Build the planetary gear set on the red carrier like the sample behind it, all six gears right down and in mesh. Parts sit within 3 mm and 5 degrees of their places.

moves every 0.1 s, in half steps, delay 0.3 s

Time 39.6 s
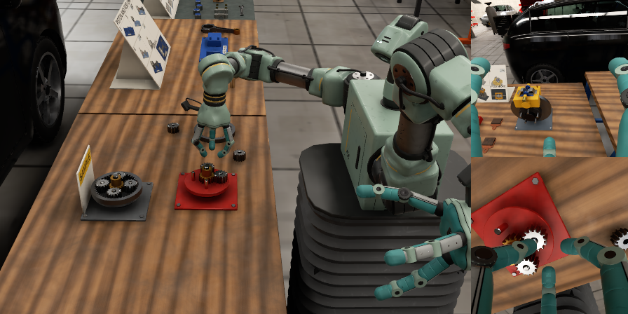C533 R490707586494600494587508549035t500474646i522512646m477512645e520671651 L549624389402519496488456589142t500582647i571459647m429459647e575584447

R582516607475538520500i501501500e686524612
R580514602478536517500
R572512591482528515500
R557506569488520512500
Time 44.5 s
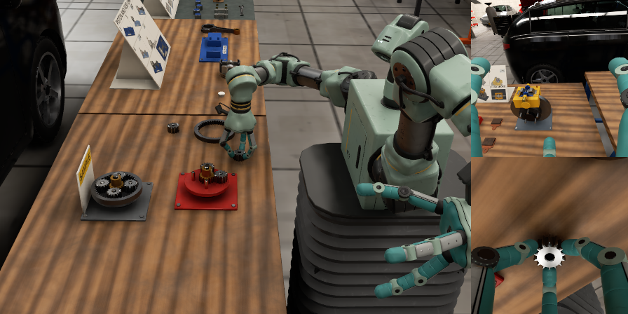C533 R507728611500600500596500528032t500476646i521512646m480512645e543684669 L549623389402519496487456589142t500582647i571459647m429459647e575584447

R496368484500524500500t500515493i483487490m516491492e464412489
R490358471500530500500e452402475 Le496502501
R480368448500534500500e437402457
R470394420500538500500e420416435
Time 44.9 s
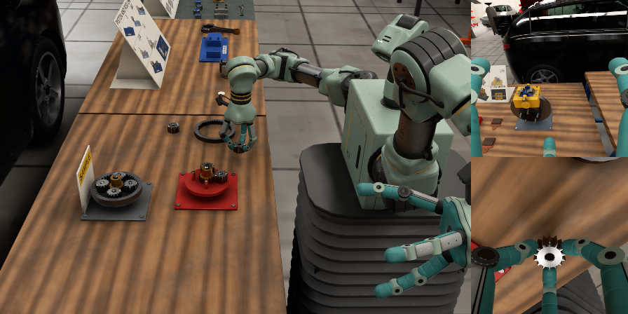C533 R507716611500600500597500523032t500476646i521512646m480512645e540675668 L549623389402519496487456589142t500582647i571459647m429459647e575584447

R458426395500540500500e406436413
R450460378500542500500e402458399
R446482366500542500500e403474387
R443494363498542502500e410486382
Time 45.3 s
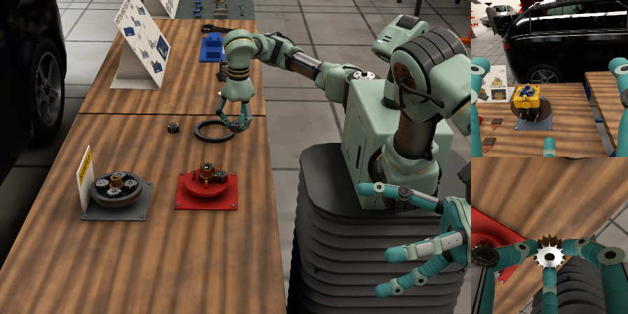C533 R503696602500600500600500504032t500476646i521512645m480512645e528661659 L549623389402519495487456589142t500582647i571459647m429459647e575584447

R445500362498540502500
R445506362498538502500t500516493i483486490e427494371
R451526376500536500500e441508385
R459552397500532500500e454536404
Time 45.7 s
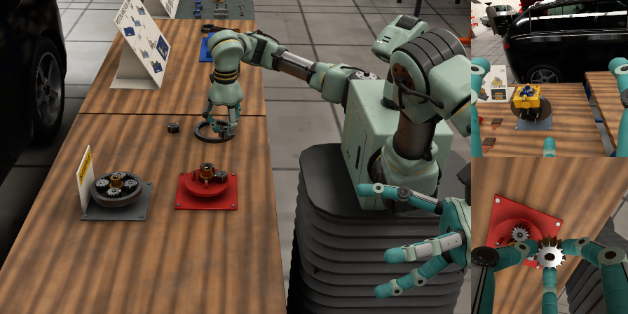C533 R494693581500600500598500481032t500476646i521512645m480512645e513658641 L549623389402519495487456589142t500582647i571459647m429459647e575584447

R471572429498526502500e471554438
R484578460498518502500e483564468
R494562485
R499536496
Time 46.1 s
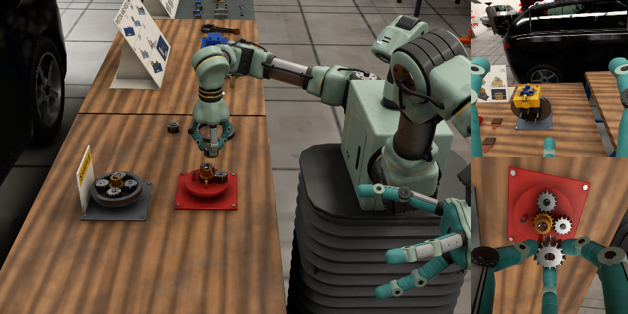C533 R486698561501600500592500462032t500476646i521512646m480512645e504661624 L549624389402519496487456589142t500582647i571459647m429459647e575584447

R502514500
hold
R502498502500502500500
hold
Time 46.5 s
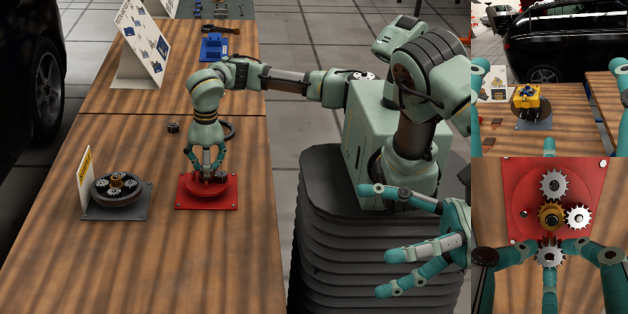C533 R484708558500600500590500456032t500476646i521512646m480512645e503668623 L549623389402519496487456589142t500582647i571459647m429459647e575584447

hold
R503498504
R503502504t500515494i483486491m515490493
R503506504
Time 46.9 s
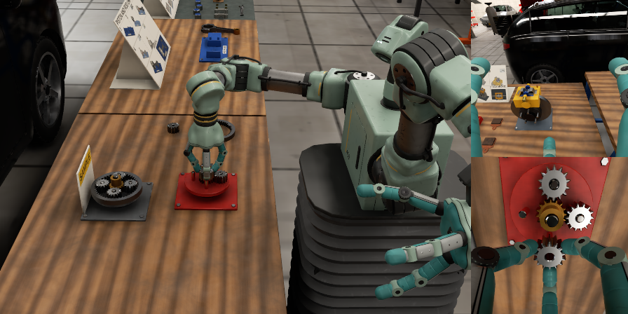C533 R484708558500600500590500456032t500476646i521512646m480512645e503668623 L549623389402519496487456589142t500582647i571459647m429459647e575584447

R501510504
R501510504m514491493
R502512502t500515494i484487491m513491494
R502512502t500514494i484488492m512492494
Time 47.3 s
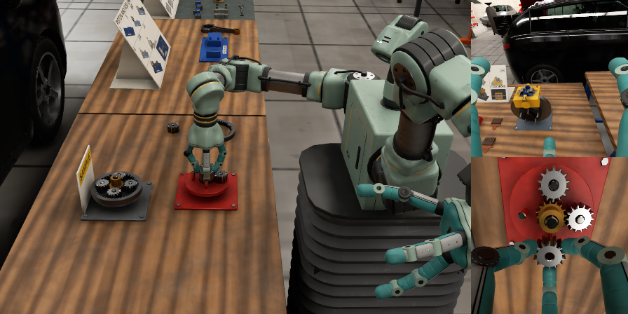C533 R484710558500600500590500456032t500476646i522511646m480512645e503669623 L549623389402519496487456589142t500582647i571459647m429459647e575584447

R502512502i485488492m511492494
R502512502
R502512502
R502514502
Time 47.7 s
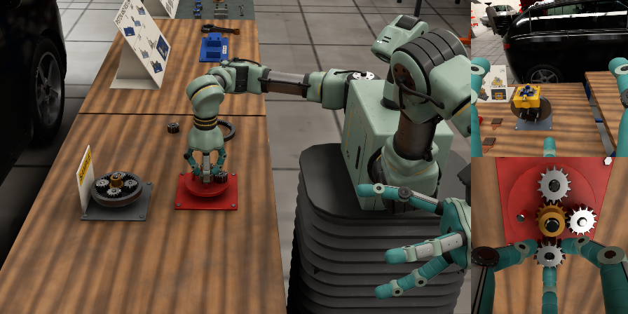C533 R484712558500600500590500456032t500476646i522511646m480512645e504670623 L549623389402519496487456589142t500582647i571459647m429459647e575584447

R502514502
R503512504
R503512504
R503512504
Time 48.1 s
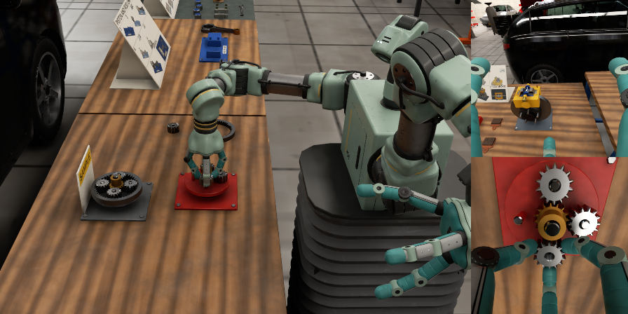C533 R484715558500600500590500456032t500476646i522511646m480512645e504672623 L549623389402519496487456589142t500582647i571459647m429459647e575584447

R502512502
R500508502
hold
R503496504
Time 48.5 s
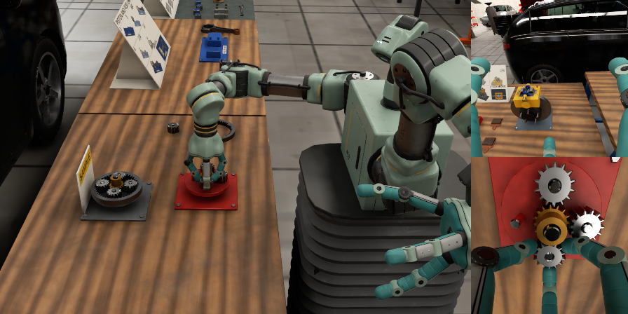C533 R484717558500600500590500456032t500475646i522511646m480511645e504674623 L549623389402519496487456589142t500582647i571459647m429459647e575584447

hold
hold
hold
hold
R502496502
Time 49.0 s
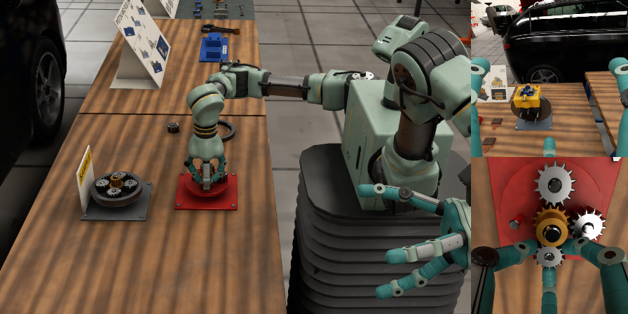C533 R484717558500600500590500456032t500476646i521512645m480511645e504674623 L549623389402519496487456589142t500582647i571459647m429459647e575584447

Rt500509497i491492496m507495497
Rt500502500i498499500m501499500
Rt500499500i501501500m499501500
Rt500499500
R500488502
R500464502
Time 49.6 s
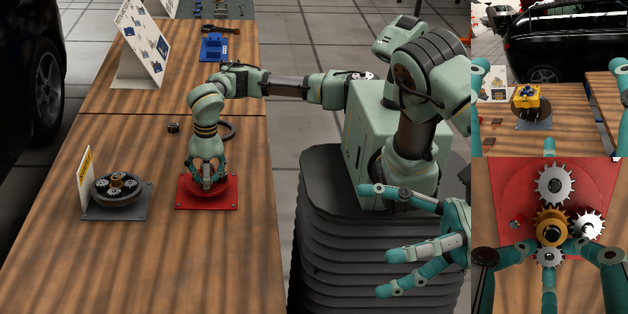C533 R484717558500600500590500455034t500474647i521512646m479512646e504674623 L549623389402519496487456589142t500582647i571459647m429459647e575584447

R499436510500498502500t500501499
R498412531503496508500t500500499i500499500
R497410559506492515500t500499500i501500501m499501501
R492432594507488523500m498501501
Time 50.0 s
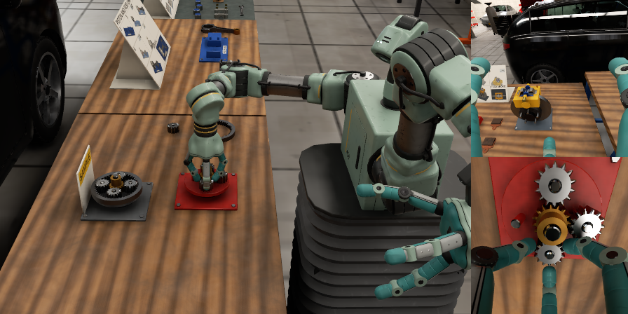C533 R484714558500600500590500456036t500473647i522513646m478512645e504671623 L549623389402519496487456589142t500582647i571459647m429459647e575584447

R487464621510484527500i501501501
R484492638513482532500
R483510644515480534500
R483518644516478538500
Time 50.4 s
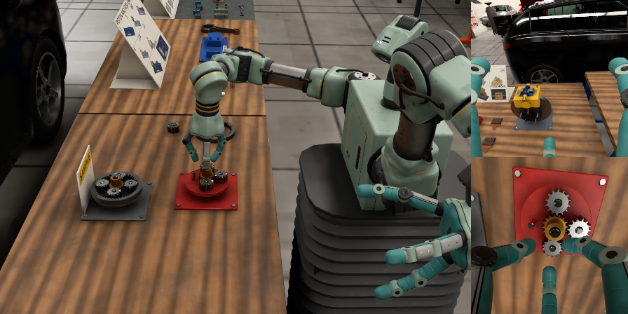C533 R482702567491600503591509460037t500473646i523513647m477513646e508660633 L549624389402519496487456589142t500582647i571459647m429459647e575584447

R483520644516478538500
R483520644516478540500
R483520644518478540500
R483520646518478540500
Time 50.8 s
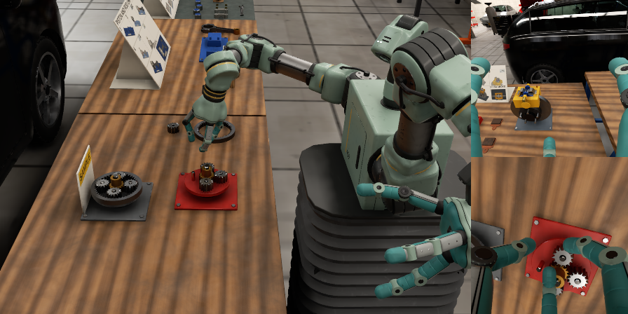C533 R479703590471595508591530472038t500473646i524514647m477513646e521661652 L549623389402519496488456589142t500582647i571459647m429459647e575584447

R483520644516478540500
R483522646516480538500
R482522642515480536500
R484520640515482532500
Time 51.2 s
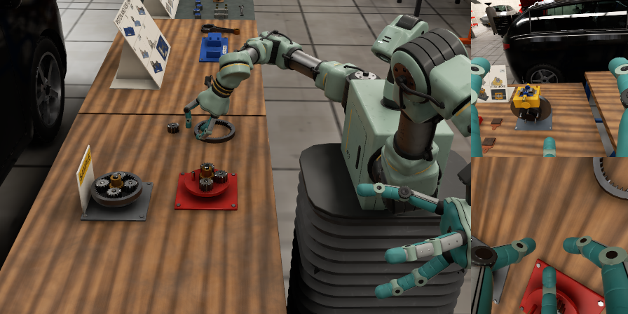C533 R475707614450586512585551487038t500473646i524514647m477513646e541666669 L549623389402519496488456589142t500582647i571459647m429459647e575584447

R485518630512484529500
R486514611509488523500
R490510586507492517500
R494504553
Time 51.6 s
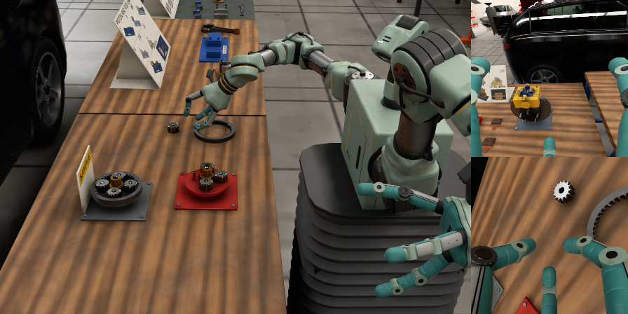C533 R471710637434574512574567500038t500473646i524514647m477513646e563670679 L549623389402519496488456589142t500582647i571459647m429459647e575584447

hold
hold
hold
hold
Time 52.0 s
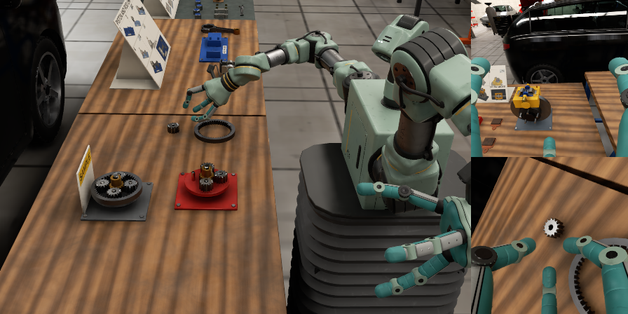C533 R469712650427567512568573506038t500473646i524514647m477513646e571669681 L549623390402519496488456589142t500582647i571459647m429459647e575584447

hold
hold
R502496498
R499496496
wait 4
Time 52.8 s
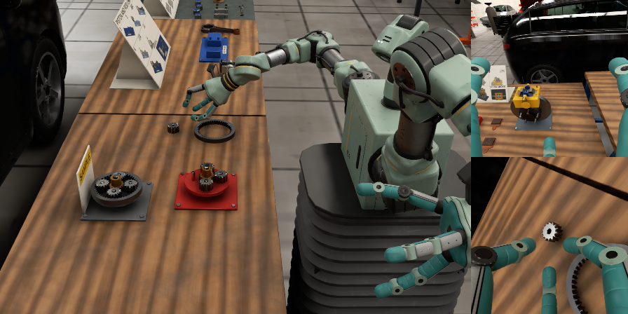C533 R469712650427567512568573506038t500473646i524514647m477513646e571669681 L549623389402519496487456589142t500582647i571459647m429459647e575584447

R486502504498500486500t500495500i505503500m495503500
R471506506496500470500
R458508506494500458500i504502500
R458508502493500453500
R460508502493500451500
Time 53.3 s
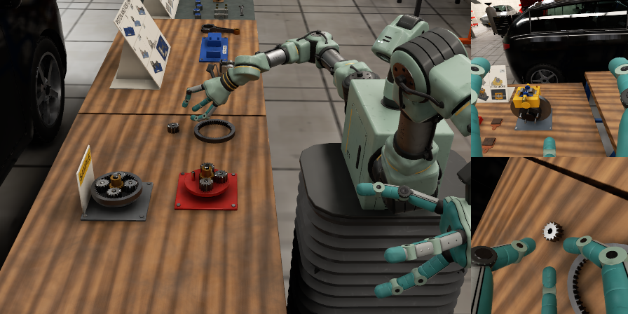C533 R468712651429569512570571506043t500470647i526515647m475514646e568670681 L549623389402519496487456589142t500582647i571459647m429459647e575584447

R464506501491500451500
R466508501491500451500
R468510503493500451500
R466512503493500451500
